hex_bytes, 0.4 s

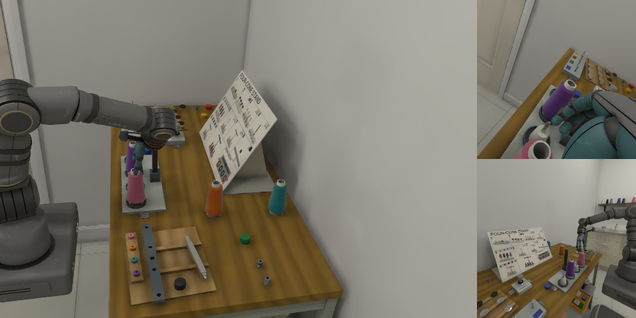R -221 635 1000, -28 96 -6, -18 1 98, 56, tips 13 5 104, 17 74 105, 3 73 105. Base. Camera 780, 5 51 86, 100 -10 0

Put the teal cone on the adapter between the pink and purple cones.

45A79D69382A5DB9C74D2800800800800800800800800800800800800
